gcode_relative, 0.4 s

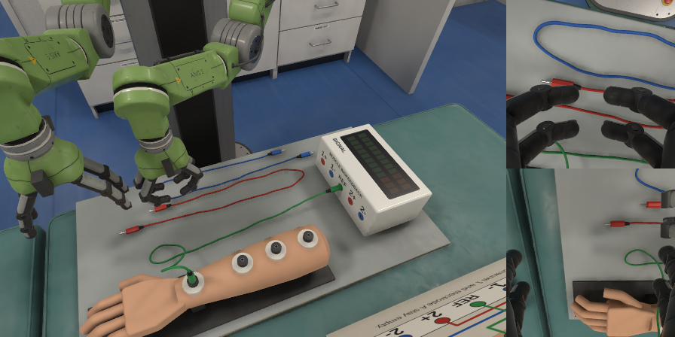R 441 -300 159, 0 0 -100, 0 100 0, 126, tips 18 -74 147, 18 74 147, -18 74 147, -18 -74 147. L 384 -148 57, 0 1 -100, -15 99 1, 20, tips 18 18 131, 18 -18 131, -18 -18 131, -18 18 131. Base. Camera 827 -140 612, -60 24 -76, 37 93 0

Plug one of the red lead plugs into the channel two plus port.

T2 G91 G1 X-1.1 Y-3.4 Z-2.8 A0.2 B0.0 C-35.5 S20.1
